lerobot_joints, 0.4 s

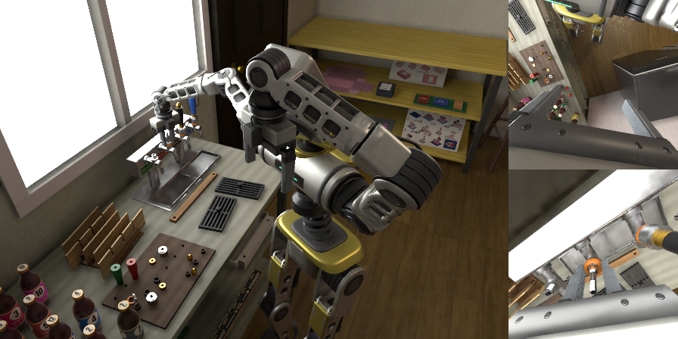R joints 66 109 -91 65 -72 72 33, 156 -724 220, 0 0 -100, -98 -18 0, 29. L joints 154 32 -99 89 -33 115 -114, 280 136 643, 0 0 -100, 0 100 0, 110. Torso joints 487. Base. Camera 665 661 1124, -45 -67 -59, -82 57 -1
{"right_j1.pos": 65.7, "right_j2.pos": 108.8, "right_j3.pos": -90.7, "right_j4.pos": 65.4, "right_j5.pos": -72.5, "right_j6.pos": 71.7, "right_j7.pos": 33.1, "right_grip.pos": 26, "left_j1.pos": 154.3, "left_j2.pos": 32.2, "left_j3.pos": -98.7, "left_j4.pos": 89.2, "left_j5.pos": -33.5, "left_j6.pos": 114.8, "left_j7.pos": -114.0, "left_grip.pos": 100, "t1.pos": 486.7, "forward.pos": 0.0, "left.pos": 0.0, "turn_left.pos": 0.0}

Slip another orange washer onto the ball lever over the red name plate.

{"right_j1.pos": 65.7, "right_j2.pos": 108.5, "right_j3.pos": -91.8, "right_j4.pos": 65.1, "right_j5.pos": -72.0, "right_j6.pos": 70.8, "right_j7.pos": 32.5, "right_grip.pos": 41, "left_j1.pos": 154.3, "left_j2.pos": 32.1, "left_j3.pos": -98.7, "left_j4.pos": 89.2, "left_j5.pos": -33.5, "left_j6.pos": 114.8, "left_j7.pos": -114.0, "left_grip.pos": 100, "t1.pos": 486.6, "forward.pos": 0.0, "left.pos": 0.0, "turn_left.pos": 0.0}
